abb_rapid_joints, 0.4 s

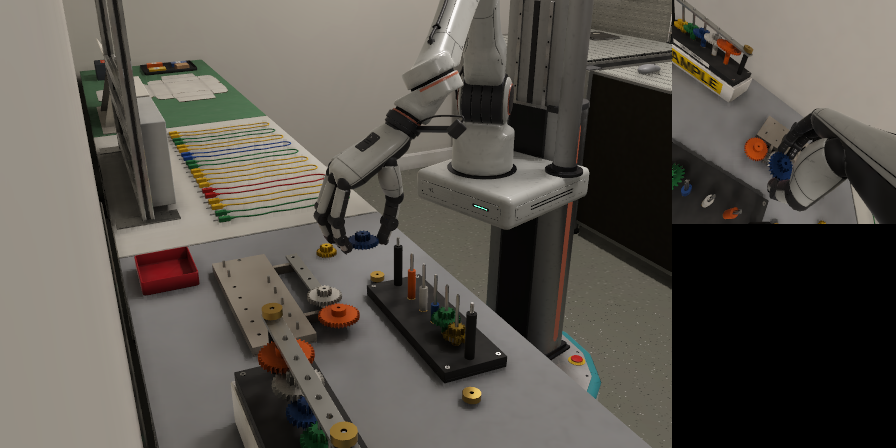R joints -30 19 101 -56 48 64, 657 240 944, 2 -1 -100, 95 -31 2, 49, tips 22 32 176, 30 102 178, 6 102 178, -17 97 173, -39 100 155. Torso joints 459. Base. Camera 1369 1073 1452, -56 -72 -40, -78 63 -3
MoveAbsJ [-29.6,18.7,100.9,-56.1,48.0,63.6], vmax, fine, tool0;
g_MoveTo 49.2;
Set_thumb [21.8,31.7,176.2];
Set_index [30.3,102.3,177.7];
Set_middle [5.5,102.0,177.7];
Set_ring [-17.4,97.2,172.6];
Set_little [-39.3,100.1,155.4];
Set_torso [458.8];
Set_base [0.0,0.0,0.0];

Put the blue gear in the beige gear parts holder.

MoveAbsJ [-20.9,20.4,105.9,-58.1,36.5,67.1], vmax, fine, tool0;
g_MoveTo 34.6;
Set_thumb [22.4,38.4,175.2];
Set_index [29.9,96.9,176.9];
Set_middle [5.6,100.5,177.4];
Set_little [-39.1,100.6,155.3];
Set_base [-0.1,-0.1,0.0];
